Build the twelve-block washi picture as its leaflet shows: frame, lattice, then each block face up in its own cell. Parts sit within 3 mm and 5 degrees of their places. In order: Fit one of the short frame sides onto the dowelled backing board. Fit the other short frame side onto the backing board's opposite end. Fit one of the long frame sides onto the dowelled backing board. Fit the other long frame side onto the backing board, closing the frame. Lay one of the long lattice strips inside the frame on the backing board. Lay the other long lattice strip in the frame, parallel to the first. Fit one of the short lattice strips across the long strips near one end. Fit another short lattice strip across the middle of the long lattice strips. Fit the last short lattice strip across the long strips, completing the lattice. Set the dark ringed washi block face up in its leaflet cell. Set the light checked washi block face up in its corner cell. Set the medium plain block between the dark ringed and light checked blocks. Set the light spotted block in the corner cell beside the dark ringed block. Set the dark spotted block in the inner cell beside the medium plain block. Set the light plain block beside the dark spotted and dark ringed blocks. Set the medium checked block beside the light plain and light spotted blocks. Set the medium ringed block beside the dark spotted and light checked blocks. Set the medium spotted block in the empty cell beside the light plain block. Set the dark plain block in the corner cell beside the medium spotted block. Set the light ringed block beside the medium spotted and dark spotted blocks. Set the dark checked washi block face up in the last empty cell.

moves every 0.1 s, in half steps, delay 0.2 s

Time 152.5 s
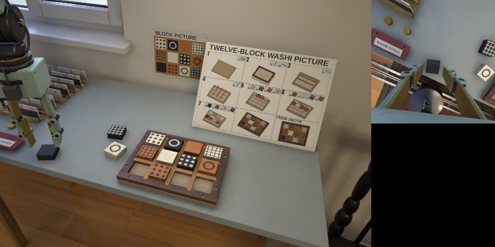C538 R394638408501600499600499503067e398449353

hold
R502514501
R502526501
R499532502
R499524502
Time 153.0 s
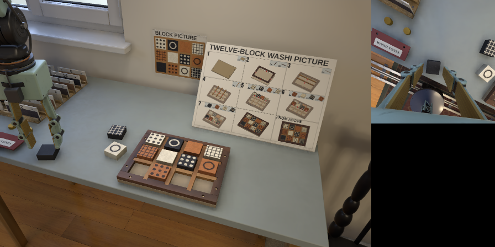C538 R395639408500600500600500503067e398450354

R500516500
R500510500502500501460
R498502499502500501460
R500500500500500500460
R500500500500498500460
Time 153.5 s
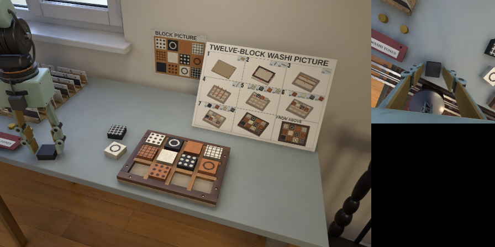C538 R395645409500600500600500503062e398454357

R500500500500500500490
R500500500500500500490
R500498500500500500490
R500484500
R503468499
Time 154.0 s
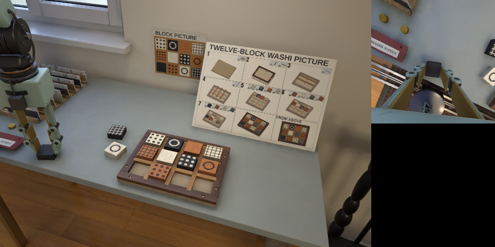C538 R395645409500600500600500503049e398454357

R514452494500502500500
R534448490498504499500
R567456482497510501500
R599470476497514501500
R619486468499516502500
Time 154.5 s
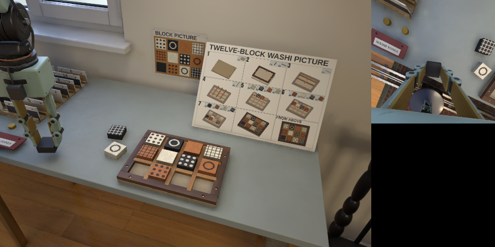C538 R399635407500600501600500502049e400447351

R628494464498516499500
R631500463499518497500
R630500465498518495500
R630500465498518495500
R629502467498516495500
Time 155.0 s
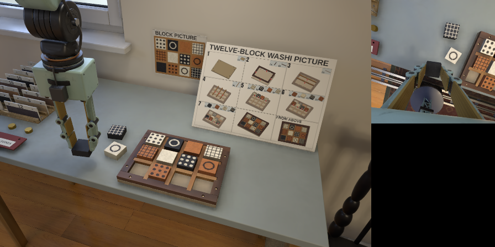C538 R430632399497600501599503486049e422443345

R622504467498516495500
R609506470498514495500
R589510475498512495500
R567516482497508496500
R537522489500506496500
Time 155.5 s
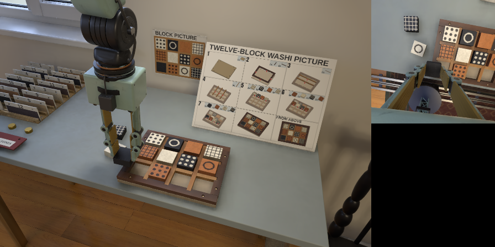C538 R461632391498600501596502473049e443443340

R515524496500502496500
R503518499
hold
hold
hold
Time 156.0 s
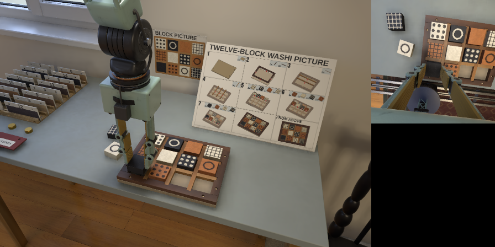C538 R468637390500600500595500470049e449446342

hold
R499502502
R498504504
R499508502
R500510500
R500510500
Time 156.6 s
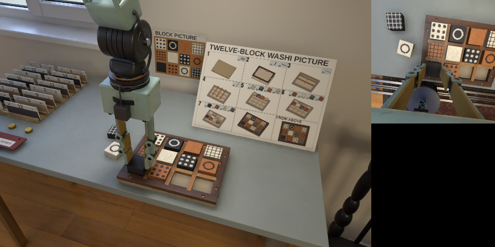C538 R468637390500600500595500470049e449446342

R500510500
R500510500
R499512502
R499510502
R499508502
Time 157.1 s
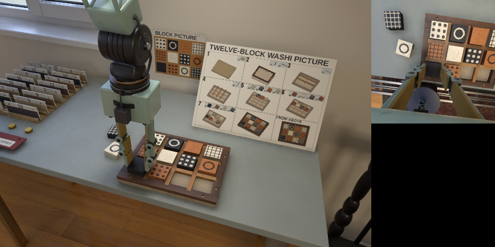C538 R468640390500600500595500470049e450448344

hold
hold
R500500500
hold
hold
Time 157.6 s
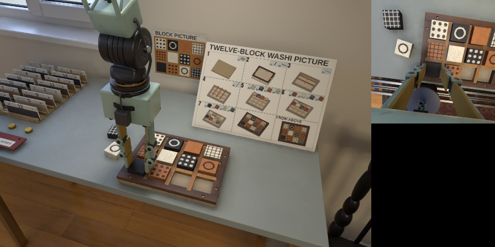C538 R468641390500600500595500470049e450449344

hold
R500500500500500500510
R500500500500500500505
hold
hold
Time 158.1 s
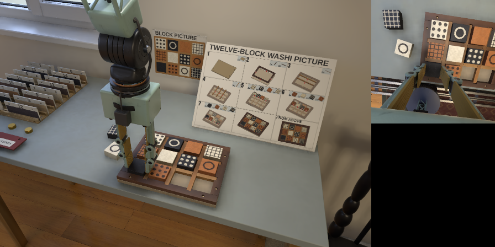C538 R468641390500600500595500470056e450449344

hold
hold
R499496502
R497486501
R496476504
R491470509500502500500
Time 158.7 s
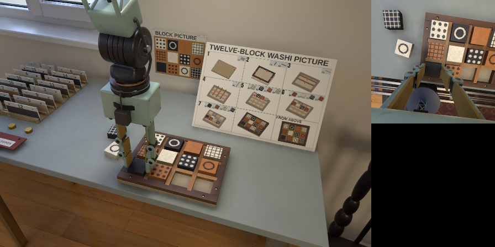C538 R468641390500600500595500470054e450449344

R478474520500506500513
R460482540500510500500
R443490559499514502500
R434498569499518502500
R432502569500518500500
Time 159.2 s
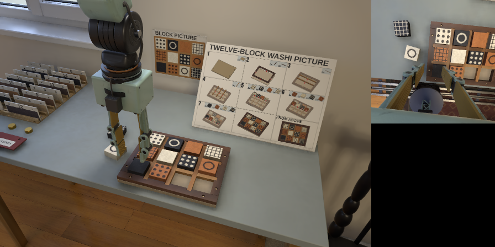C538 R462634396500600501594500465066e445445343

R440508561500514500500
R455514545502510501500
R475520528504506502500
R487520512504504502500
hold
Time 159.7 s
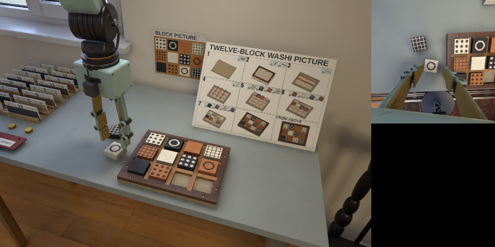C538 R447636410501600499588499453067e433450351

hold
hold
hold
R500514500
R500526500
